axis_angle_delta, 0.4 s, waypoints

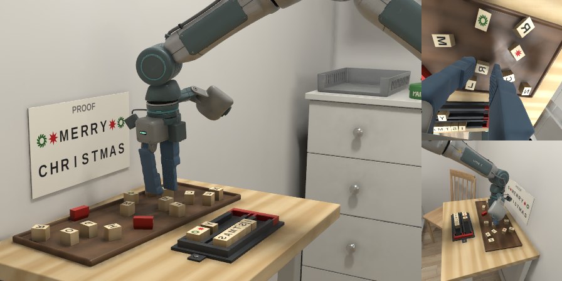R 680 73 53, -2 -10 -99, -20 -97 10, 30. Camera 57 1133 394, 44 -88 -20, -89 -45 1

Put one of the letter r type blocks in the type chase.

position: 0.1 0.0 -1.1; rotation: -0.08 -0.75 -0.66 0.2
